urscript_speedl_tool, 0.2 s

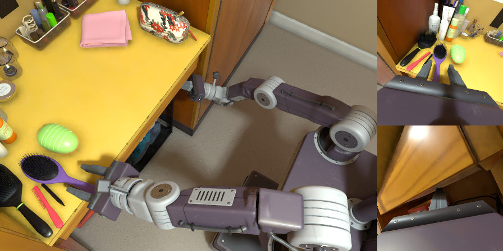R -14 939 687, -93 -36 0, -7 18 98, 0. L -207 686 207, -77 54 33, 39 -1 92, 48. Camera 1584, 6 88 46, 100 -7 0

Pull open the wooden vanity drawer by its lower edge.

speedl(in_tool([0.049, 0.005, 0.052, 0.00, 0.00, 0.00]), a=5) # right
rq_move(255) # right
speedl(in_tool([0.000, 0.000, 0.000, 0.00, 0.00, 0.00]), a=5) # left
rq_move(143) # left
